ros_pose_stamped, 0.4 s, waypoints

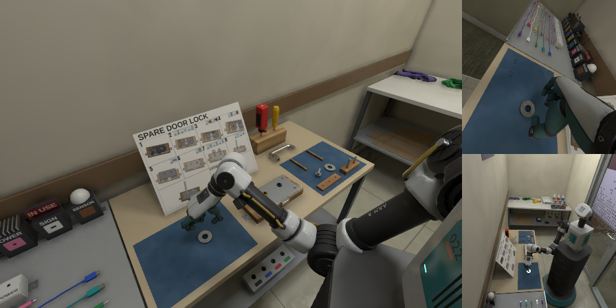R 506 -128 859, 0 0 -100, 71 70 0, 31, tips 16 15 107, 16 78 108, 6 44 74, -10 41 66, -22 39 60. Base. Camera 247 202 1452, 35 -71 -61, -91 -42 -3
pose: {position: {x: 0.5062, y: -0.1282, z: 0.8588}, orientation: {x: -0.384, y: -0.923, z: -0.001, w: 0.001}}
gripper: {position: 0.0306}
thumb: {thumb_x: 0.0157, thumb_y: 0.0154, thumb_z: 0.1071}
index: {index_x: 0.0158, index_y: 0.0781, index_z: 0.1077}
middle: {middle_x: 0.0059, middle_y: 0.0439, middle_z: 0.0745}
ring: {ring_x: -0.0098, ring_y: 0.0406, ring_z: 0.0660}
little: {little_x: -0.0215, little_y: 0.0392, little_z: 0.0599}
base: {forward: 0.0000, left: 0.0000, turn_left: 0.000}

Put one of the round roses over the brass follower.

pose: {position: {x: 0.5090, y: -0.1248, z: 0.8568}, orientation: {x: -0.383, y: -0.924, z: -0.002, w: 0.001}}
gripper: {position: 0.0303}
thumb: {thumb_x: 0.0149, thumb_y: 0.0157, thumb_z: 0.1075}
index: {index_x: 0.0154, index_y: 0.0780, index_z: 0.1077}
middle: {middle_x: 0.0059, middle_y: 0.0439, middle_z: 0.0739}
ring: {ring_x: -0.0099, ring_y: 0.0400, ring_z: 0.0657}
little: {little_x: -0.0212, little_y: 0.0392, little_z: 0.0602}
base: {forward: 0.0000, left: 0.0001, turn_left: 0.000}
